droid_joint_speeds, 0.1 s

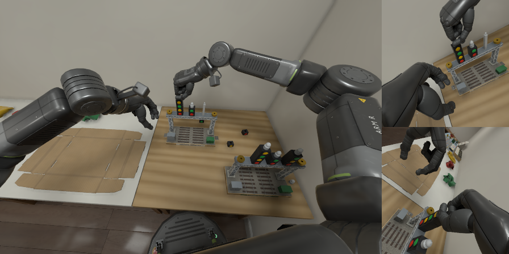R joints 101 38 -92 87 114 -49 -36, 555 -68 244, 15 13 -98, 23 96 16, 0, tips 35 65 102, 20 42 64, 5 40 64, -10 38 59, -22 38 54. L joints 78 39 -61 121 62 -84 66, 445 55 238, -8 -25 -97, -97 26 2, 36, tips 15 -21 124, 24 -72 126, 7 -72 125, -10 -40 66, -21 -39 60. Torso joints 258. Base. Head -11 46. Camera 107 -16 583, 63 -13 -76, -19 -98 1

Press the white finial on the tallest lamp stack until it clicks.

[-0.04, 0.00, 0.00, 0.01, -0.03, 0.03, -0.01, 1.00, 0.000, 0.000, 0.000, 0.000, 0.000, 0.000, 0.000, 0.000, 0.000, 0.000, 0.000, 0.000, 0.000, 0.000, 0.000, 0.00, 0.00, 0.00, 0.00, 0.00, 0.00, 0.00, 0.62, 0.000, 0.000, 0.000, 0.000, 0.000, 0.000, 0.000, 0.000, 0.000, 0.000, 0.000, 0.000, 0.000, 0.000, 0.000, 0.000, 0.000, 0.000, 0.00, 0.00, 0.00]
